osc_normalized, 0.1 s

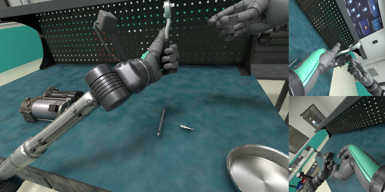R 627 6 1105, -47 85 -23, 88 46 -13, 13, tips 17 27 106, 17 66 107, 6 44 74, -10 40 66, -21 39 59. L 615 52 1056, 47 -88 8, -88 -46 15, 0, tips 65 -96 79, 22 -39 62, 6 -40 53, -12 -39 54, -29 -48 66. Head 19 13. Camera 235 31 1156, 80 32 -51, 31 -95 -10

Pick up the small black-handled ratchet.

[-0.011, 0.013, -0.060, -0.059, -0.085, 0.055, 0.71, 0.006, 0.032, 0.003, 0.000, 0.000, 0.000, 0.000, 0.000, 0.000, 0.000, 0.000, 0.000, 0.000, 0.000, 0.000, 0.002, 0.096, -0.032, 0.014, -0.038, 0.007, 1.00, 0.000, 0.000, 0.000, 0.000, 0.000, 0.000, 0.000, 0.000, 0.000, 0.000, 0.000, 0.000, 0.000, 0.000, 0.000, 0.000, 0.000]
